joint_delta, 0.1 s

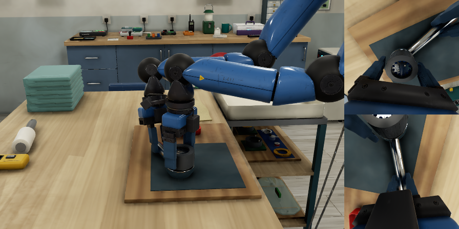R joints 3 30 61 17 -96 -104, 597 -176 32, -7 30 -95, 98 22 0, 24. L joints -28 34 63 0 -97 167, 568 -46 65, 0 0 -100, -66 -75 0, 84. Torso joints 815. Base. Camera 734 749 473, -17 -92 -34, -98 18 -1

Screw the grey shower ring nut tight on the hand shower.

R500499502499500500488 L500499502500499496475 B500500500
